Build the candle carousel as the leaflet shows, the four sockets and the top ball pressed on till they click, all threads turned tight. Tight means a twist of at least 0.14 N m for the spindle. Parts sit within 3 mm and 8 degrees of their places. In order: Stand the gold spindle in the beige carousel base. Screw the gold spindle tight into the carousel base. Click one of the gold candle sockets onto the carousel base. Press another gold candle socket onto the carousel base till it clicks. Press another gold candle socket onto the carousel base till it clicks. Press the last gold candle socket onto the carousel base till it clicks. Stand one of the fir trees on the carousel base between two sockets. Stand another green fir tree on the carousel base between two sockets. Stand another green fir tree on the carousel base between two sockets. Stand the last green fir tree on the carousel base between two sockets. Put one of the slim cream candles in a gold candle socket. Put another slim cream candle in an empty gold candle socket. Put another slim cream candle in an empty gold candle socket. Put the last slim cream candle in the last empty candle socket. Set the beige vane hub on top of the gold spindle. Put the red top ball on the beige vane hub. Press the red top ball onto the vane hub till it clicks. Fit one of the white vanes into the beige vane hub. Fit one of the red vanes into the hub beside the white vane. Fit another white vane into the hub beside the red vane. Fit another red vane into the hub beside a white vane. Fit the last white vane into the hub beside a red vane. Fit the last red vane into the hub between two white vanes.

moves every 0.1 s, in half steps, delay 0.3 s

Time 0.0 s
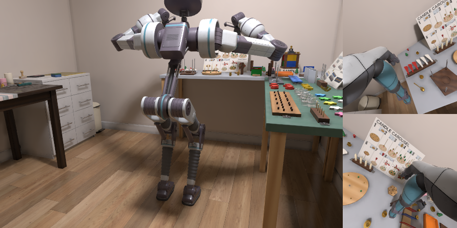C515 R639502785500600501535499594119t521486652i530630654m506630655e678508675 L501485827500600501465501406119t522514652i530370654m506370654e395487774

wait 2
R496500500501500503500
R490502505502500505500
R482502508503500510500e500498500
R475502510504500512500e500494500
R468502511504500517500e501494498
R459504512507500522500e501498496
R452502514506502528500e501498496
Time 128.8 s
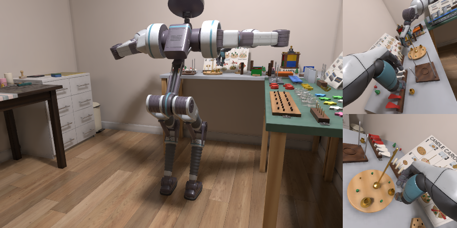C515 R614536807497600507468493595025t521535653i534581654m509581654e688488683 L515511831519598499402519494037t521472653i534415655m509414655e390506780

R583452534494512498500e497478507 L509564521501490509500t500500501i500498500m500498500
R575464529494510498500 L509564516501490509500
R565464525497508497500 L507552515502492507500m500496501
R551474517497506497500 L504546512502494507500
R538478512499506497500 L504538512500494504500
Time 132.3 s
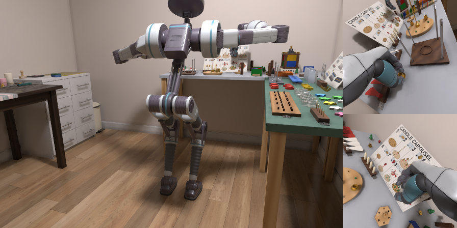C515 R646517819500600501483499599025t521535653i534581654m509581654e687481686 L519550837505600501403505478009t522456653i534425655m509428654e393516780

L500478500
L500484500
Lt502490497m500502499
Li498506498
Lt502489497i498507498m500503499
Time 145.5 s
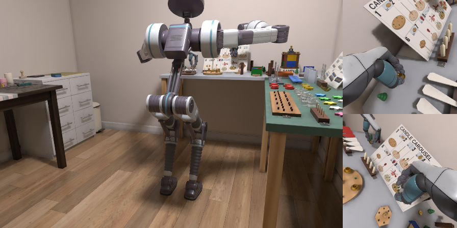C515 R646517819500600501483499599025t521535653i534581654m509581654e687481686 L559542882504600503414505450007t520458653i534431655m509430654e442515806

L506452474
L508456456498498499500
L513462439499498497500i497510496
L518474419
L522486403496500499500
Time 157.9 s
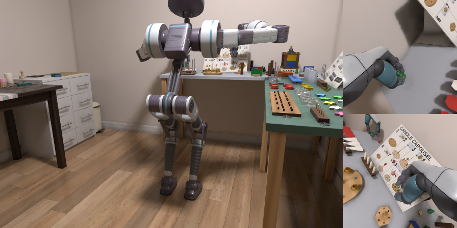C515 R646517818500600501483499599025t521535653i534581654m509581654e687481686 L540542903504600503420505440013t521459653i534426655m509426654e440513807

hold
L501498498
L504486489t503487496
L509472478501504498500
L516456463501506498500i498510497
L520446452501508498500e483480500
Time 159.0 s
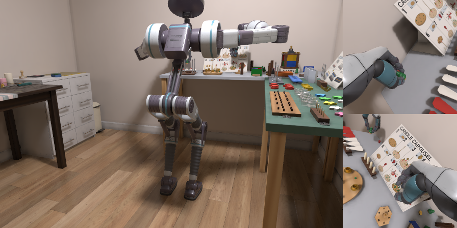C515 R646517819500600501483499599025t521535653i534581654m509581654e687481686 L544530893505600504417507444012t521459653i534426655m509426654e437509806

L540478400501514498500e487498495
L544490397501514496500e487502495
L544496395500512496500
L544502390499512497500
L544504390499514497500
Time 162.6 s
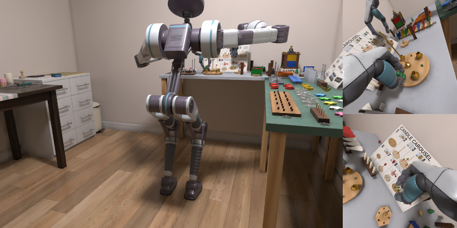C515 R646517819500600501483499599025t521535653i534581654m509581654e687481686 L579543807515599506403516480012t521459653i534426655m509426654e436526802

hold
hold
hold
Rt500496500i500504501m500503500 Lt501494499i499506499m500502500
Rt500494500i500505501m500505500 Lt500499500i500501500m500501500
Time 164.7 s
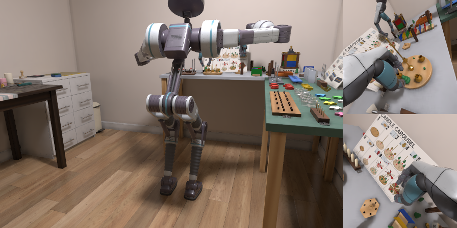C515 R669517818500600502497498600036t521530653i534586655m509586654e688481681 L579535808515599506403516480030t521467653i534417654m509417654e436521803

R601534500503520499500 L479466582497488507500
R600544497501520498500 L476468591496488509500
R597546498503520499500 L476468596496488511500
R593548497503520499500e501512498 L476468596494486510500e510460512
R584542498503518497500e501508503 L478472586496488509500
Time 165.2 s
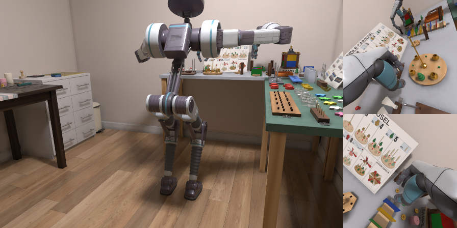C515 R696523818500600503515497599036t521530653i534586655m509586654e689483677 L574526823510599504405510472030t521467653i534417654m509417654e437515805

R574536498501516496500e500508506 L478476573497490507500
R556528500501512496500e499508504 L485482556498492506500
R540522500503508499500 L488484543500492504500
R522512500 L493492523501496503500
R507504498501502498500
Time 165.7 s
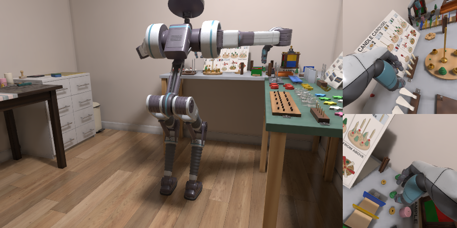C515 R718534818501600504530495595036t521530653i534586655m509586654e689487678 L569519845502600500407502462030t521467653i534417654m509417654e441506808

hold
hold
hold
hold
R494504504
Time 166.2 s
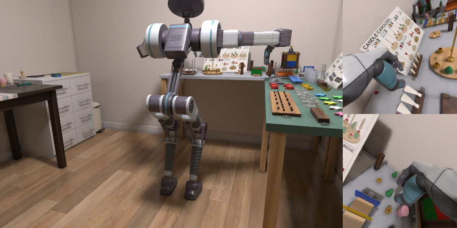C515 R721536817502600505533494594036t521530653i534586655m509586654e689488678 L567517849500600500408500460030t521467653i534417654m509417654e442504808

R487508506
R482518508
R485524507
R490532505
R495536502
R497536501
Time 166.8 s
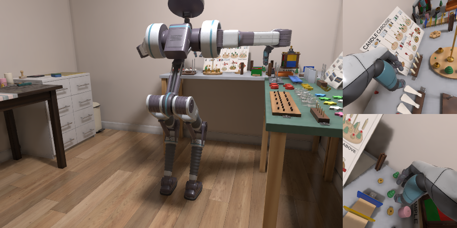C515 R719538818502600505533494594036t521530653i534586655m509586654e689488679 L567517849500600500408500460030t521467653i534417654m509417654e442504808

R498532499t500503500i500497500m500498500
R498528499t500507500i500494500m500495500
R500520500i500494500
R500510500t500505500i500494500m500495500
Rt500505500i500494500m500495500
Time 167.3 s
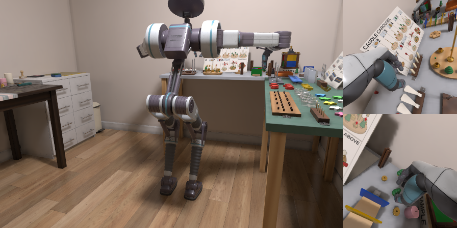C515 R718546819502600505533494594035t521530653i534585655m509586654e689491679 L567517849500600500408500460030t521467653i534417654m509417654e442504808

Rt500505500i500494500m500495500
Rt500505500i500493500m500495500
Rt500502500i500493500m500495500
Rt500503499i500498499m500499499
Rt501508497i499498498m500499498
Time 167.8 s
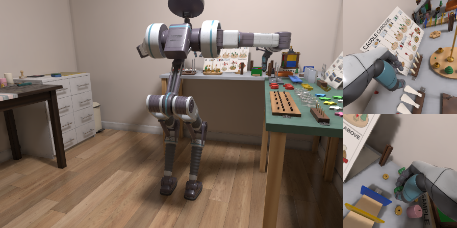C515 R718549819502600505533494594017t522539654i534575655m509578654e689492679 L567517849500600500408500460030t521467653i534417654m509417654e442504808

Rt501513496i499497498m500497498
Rt501513496i499495498m500495498
Rt501511497i499494498
R500494500
R500488500
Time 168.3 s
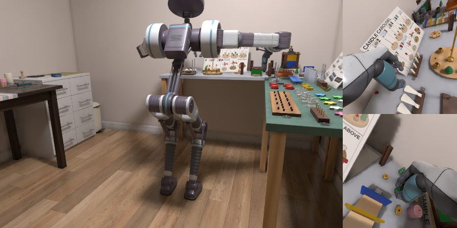C515 R718549819502600505533494594013t522541653i534573655m509576654e689492679 L567517849500600500408500460030t521467653i534417654m509417654e442504808

R500482500e501486503
R500478500
R500472500
R500474500
R500478500
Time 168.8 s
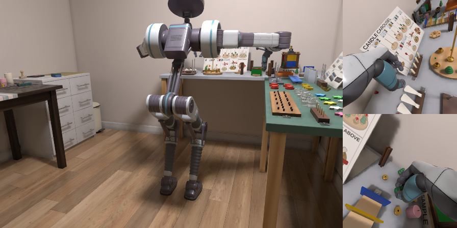C515 R718547819502600505533494594012t521542653i534573655m509576654e689491679 L567517849500600500408500460030t521467653i534417654m509417654e442504808

R502486501
R500492500
R500498500
hold
hold
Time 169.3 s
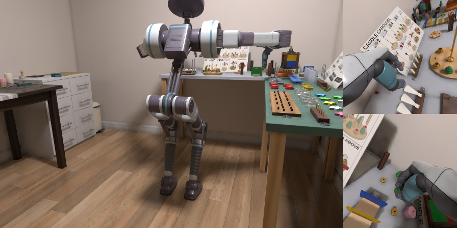C515 R718541819502600505533494594012t521542653i534573655m509576654e689489679 L567517849500600500408500460030t521467653i534417654m509417654e442504809

R500484500500498500500
R497466501500496500500
R488452498500494500500
R474452494500492500500
R455452489501492498500
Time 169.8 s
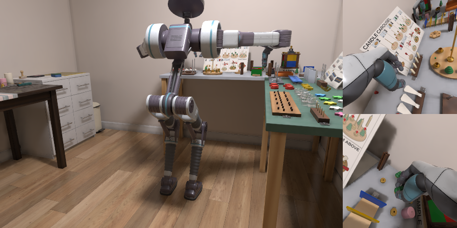C515 R718539819502600506532494595012t521542653i534573655m509576654e689489679 L567517849500600500408500460030t521467653i534417654m509417654e442504809

R439458485503490499500e504482472
R418472479502488501500
R404484476500488500500
R394496475500488500500
R390500475500488500500
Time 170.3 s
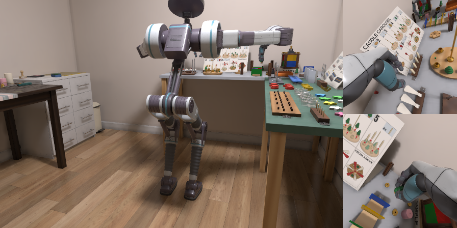C515 R708528817503600507525493597012t521542653i534573655m509576654e689486675 L567517849500600500408500460030t521467653i534417654m509417654e442504809

R388500474500488500500e502496477
R388500474500488500500e502492479
R388500474500488500500
R389500472500488500500
R390502473500488500500
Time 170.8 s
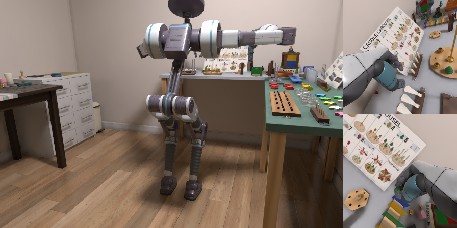C515 R680527810504600508514491599012t521542653i534573655m509576654e690485667 L567517849500600500408500460030t521467653i534417654m509417654e442504808

R390500475502486501500
R390500475502486501500e499498508
R388502474500488500500e500494511
R390506473500488500500e499496515
R390510475500488500500e498498521
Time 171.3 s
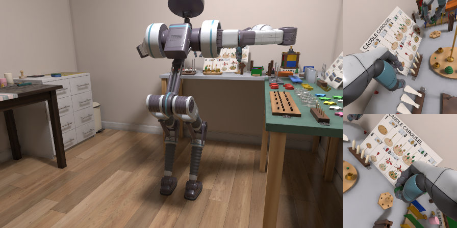C515 R651526804504599510503490599012t521542653i534573655m509576654e690485665 L567517849500600500408500460030t521467653i534417654m509417654e442504808

R394518475500488500500e496498528
R398524476500488500500
R411528481500490500500
R426538480500492500500
R445534487500494500500
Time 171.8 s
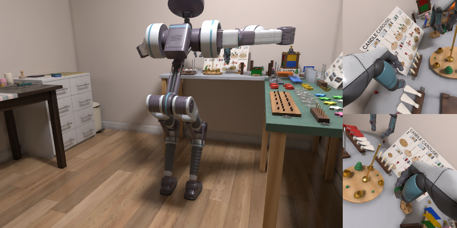C515 R624529797504599511493489599012t521542653i534573655m509576654e690485670 L567517849500600500408500460030t521467653i534417654m509417654e442504808

R463528490500494500500
R479522494t502510497m499494497
R493518497
R500510500499500502500
hold
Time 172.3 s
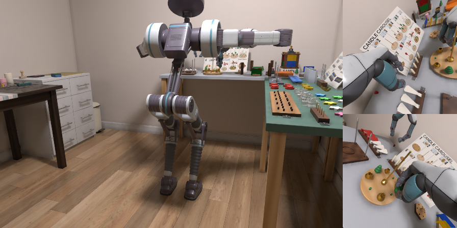C515 R608537793504599512486489598012t521542653i534573655m509576654e689488676 L567517849500600500408500460030t521467653i534417654m509417654e442504808

R500500500
hold
hold
R500504500
R500508500
R500512500e499498502
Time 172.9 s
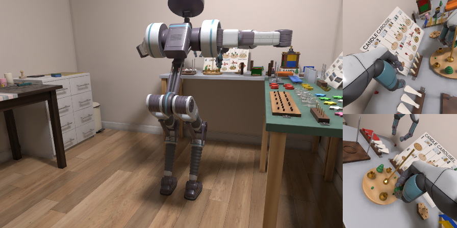C515 R608539793504599512486489598012t522542653i534573655m509576653e689489677 L567517849500600500408500460030t521467653i534417654m509417654e442504808

R500512500
R500508500
R500506500
R500506500
R500506500
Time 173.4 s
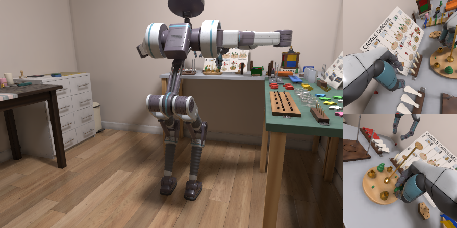C515 R608541793504599512486489598012t522542653i534573655m509576653e689489677 L567517849500600500408500460030t521467653i534417654m509417654e442504808

R500504500
R500504500
R500506500
R500508500
R500508500
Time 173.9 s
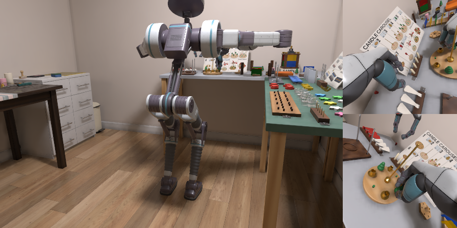C515 R608542793504599512486489598012t522542653i534573655m509576653e689489677 L567517849500600500408500460030t521467653i534417654m509417654e442504808

R500508500
hold
hold
hold
Rt500505499i499497499m500498499
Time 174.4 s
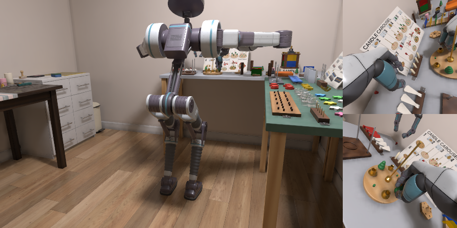C515 R608544793504599512486489598012t522542653i534573655m509576653e689490677 L567517849500600500408500460030t521467653i534417654m509417654e442504808

Rt501500500i500499500m500499500
Rt500499500i500501500m500501500
Ri500501500
Rt500500499i500501500m500502500
Rt500499500i500502500
Rt500495500i500506500m500506500
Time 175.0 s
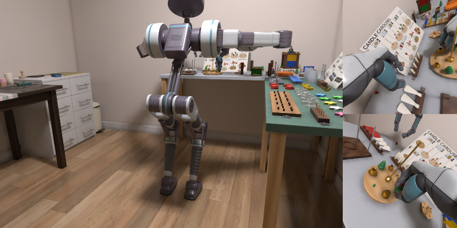C515 R608544793504599512486489598015t522540653i534574655m509576654e689490677 L567517849500600500408500460030t521467653i534417654m509417654e442504808

R500498500t500493500i500509499m500507500
R500492500i500507500m500505501
R500486500t500499500i500502500m500500501
R500476500t500497500i500503500m500502500
R500470500t500497500i500503500m500503500
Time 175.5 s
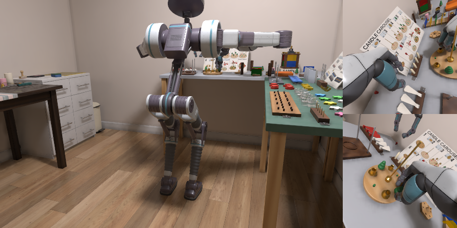C515 R608544793504599512486489598027t522534653i534581654m509583654e689490677 L567517849500600500408500460030t521467653i534417654m509417654e442504808

R504460500m500503500
R509454499e500476494
R520448497499504502500
R533444493
R549440489497506501500
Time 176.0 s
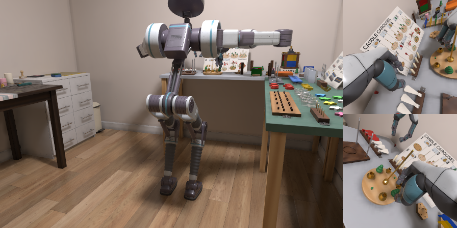C515 R608536793504599512486489598034t522531653i534585654m509586654e689488676 L567517849500600500408500460030t521467653i534417654m509417654e442504808

R564438488497508501500
R578442487496510500500
R592448484496510500500
R597458481496510500500e503490441
R603470482497512501500e502492439
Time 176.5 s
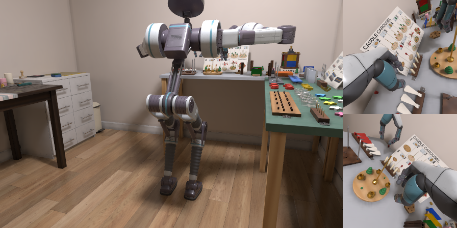C515 R620522791503599510492490599035t522530653i534586654m509586654e690483669 L567517849500600500408500460030t521467653i534417654m509417654e442504808

R606482481497512501500
R609494479495510502500
R610498480495510502500
R610500480496510500500
R611502478496512499500
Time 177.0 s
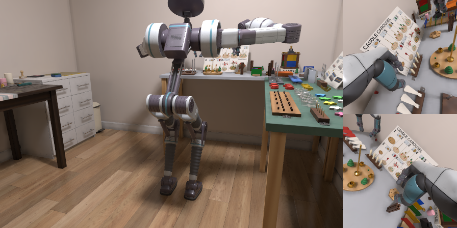C515 R645514786502600507501493600035t522530653i534586654m509586654e691482654 L567517849500600500408500460030t521467653i534417654m509417654e442504808

R611500478497512501500
R613500479497512501500
R613500479496510500500
R611500478496510500500
R611500478496512500500
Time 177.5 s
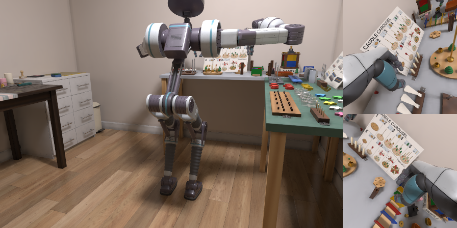C515 R674513780501600504511496599035t522530653i534586654m509586654e690484643 L567517849500600500408500460030t521467653i534417654m509417654e442504808

R611502478496512499500e498496489 Le499500502
R611502478496510499500e500494494
R613498479498510499500
R613500479497512501500
R610500480496512500500
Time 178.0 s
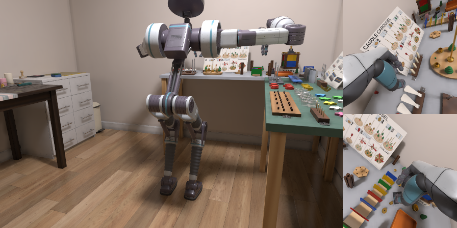C515 R702514774500600500520500598035t522530653i534586654m509586654e689485638 L567517849500600500408500460030t521467653i534417654m509417654e441504808

R610502480496512500500 L500502500
R609508479496510499500
R604516480496510499500
R599530482496510499500e504496523
R594540483496512499500e503494525
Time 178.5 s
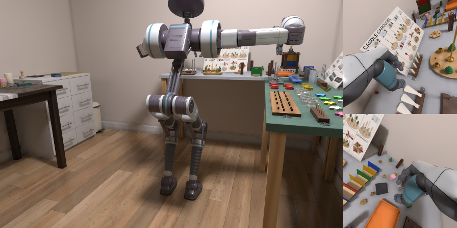C515 R731514769498600497529504596035t522530653i534586654m509586654e690484641 L567517849500600500408500460030t521467653i534417654m509417654e441504808

R588554482496512499500
R579566485496510499500
R569568488496510499500
R559560491498508499500
R546548492498506499500
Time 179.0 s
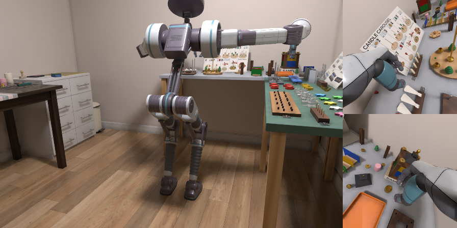C515 R755523764496600494538507592035t522530653i534586654m509586654e690484647 L567517849500600500408500460030t521467653i534417654m509417654e441504808

R533536493
R516520498499502497500
hold
hold
hold
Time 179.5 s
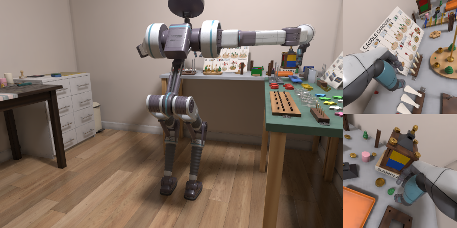C515 R768536761495600492543509590035t522530653i534586654m509586654e691487654 L567517849500600500408500460030t521467653i534417654m509417654e441504808

R494504504
R490510509
R488518510
R488524510
R492530505
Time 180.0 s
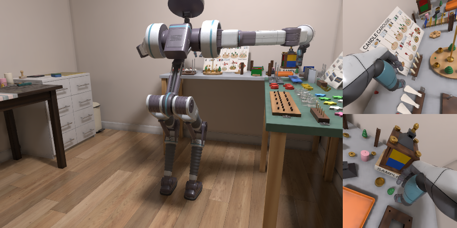C515 R767537762496600492543509590035t522530653i534586654m509586654e691487654 L567517849500600500408500460030t521467653i534417654m509417654e441504808

R495534502
R497536501
R499534502t500501500i499499500m500499500
R500528500t500504500i499495500m500495500
R500520500
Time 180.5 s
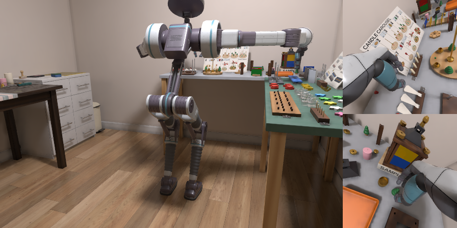C515 R765544763496600492543509590035t522530653i534586654m509586654e691489653 L567517849500600500408500460030t521467653i534417654m509417654e441504808

Ri500495500m500495500
R500502500t500503500i500495500m500495500
Rm500495500
Rt499503500i500495500m500495500
Rt499503500i500495500m500495500
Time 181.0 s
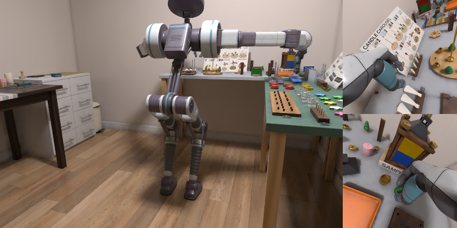C515 R765549764496600492543509590025t522534653i533580655m509581654e691491653 L567517849500600500408500460030t521467653i534417654m509417654e441504808

Rt500503500i500495500m500495500
Rt500503500i500495500m500495500
Rt500501500i500499500m500499500
Rt501506499i500498499m500498498
Rt501511497i499497498m500496497
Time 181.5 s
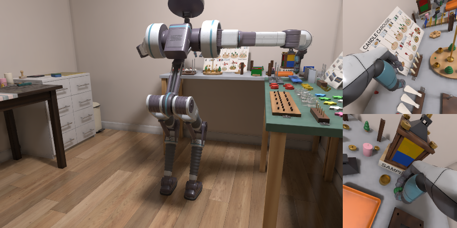C515 R765549764496600492543509590016t521537653i533573655m509574655e691491653 L567517849500600500408500460030t521467653i534417654m509417654e441504808

R500496500t501512497i499496498m500495497
R500490500i499494498m500493497
R500482500m500494498e499488497
R500476500t501506499i499495499m500497499
R500472500
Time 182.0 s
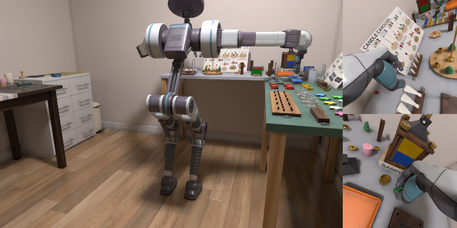C515 R765548764496600492543509590012t521540653i533573654m509573654e691491653 L567517849500600500408500460030t521467653i534417654m509417654e441504808

R500474500i499496499
R500480500
R500486500
R500492500
hold
